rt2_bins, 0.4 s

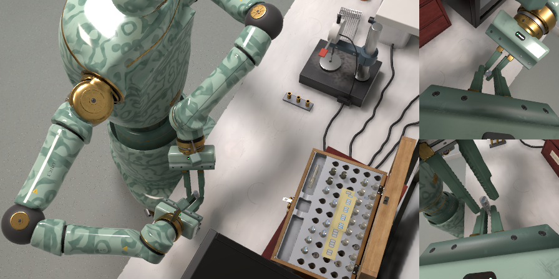R 412 -270 81, -1 82 -57, 100 0 -1, 9. L 411 -264 127, 30 -54 -79, -87 -49 0, 21. Camera 771 -576 1301, -30 34 -89, 86 50 -10

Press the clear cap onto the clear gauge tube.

0 128 128 129 128 128 110 255 128 128 128 128 128 140 206
